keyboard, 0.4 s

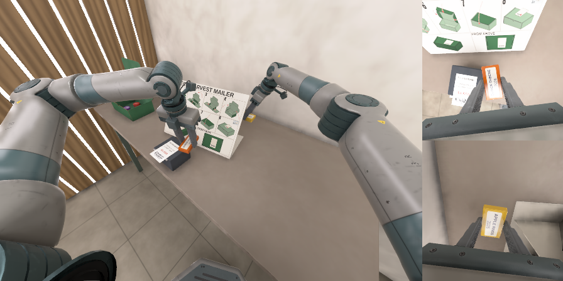R 199 429 686, -30 93 22, -57 1 -82, 57. L -90 380 408, 8 98 19, 92 0 -40, 45. Base. Head 13 42. Camera 527, 0 67 74, 100 0 0

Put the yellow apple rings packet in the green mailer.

R> w1 x3 L> x3
